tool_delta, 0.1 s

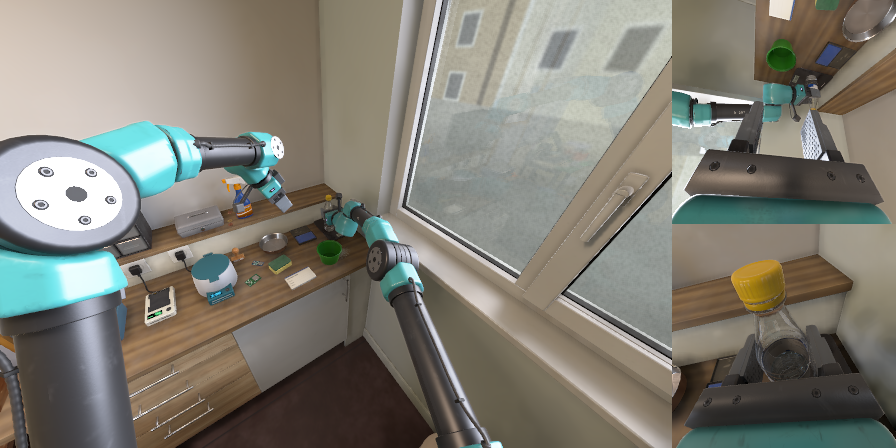R -36 613 944, -43 18 88, 90 -1 44, 52. L -171 372 624, 35 89 31, -60 -4 80, 48. Camera 735, 0 59 81, 100 0 0

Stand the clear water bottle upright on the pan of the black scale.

R500500500500500500498 L500500500
